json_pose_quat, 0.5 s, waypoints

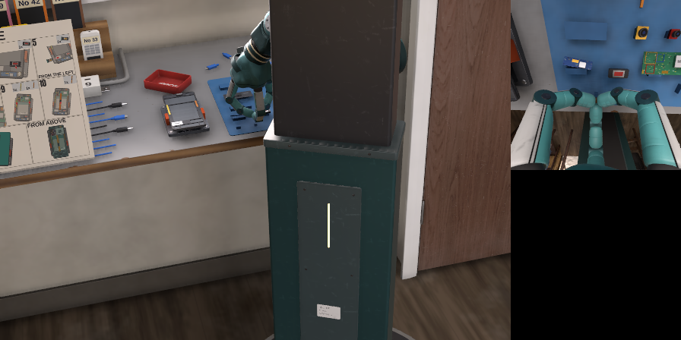R 198 242 21, 0 0 -100, 1 -100 0, 4, tips 0 -10 137, 10 6 137, -8 5 137. Base. Camera -1395 -237 979, 80 24 -55, 26 -96 -5
{"arm": {"position": [0.198, 0.242, 0.021], "rotation": [0.001, -1.000, -0.004, -0.001], "gripper": 0.004, "thumb": [0.000, -0.010, 0.137], "index": [0.010, 0.006, 0.137], "middle": [-0.008, 0.005, 0.137]}, "base": [0.000, 0.000, 0.000]}

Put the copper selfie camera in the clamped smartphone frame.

{"arm": {"position": [0.244, 0.356, 0.033], "rotation": [0.000, -1.000, 0.003, -0.001], "gripper": 0.000, "thumb": [0.000, -0.007, 0.134], "index": [0.004, 0.002, 0.132], "middle": [-0.002, 0.002, 0.132]}}
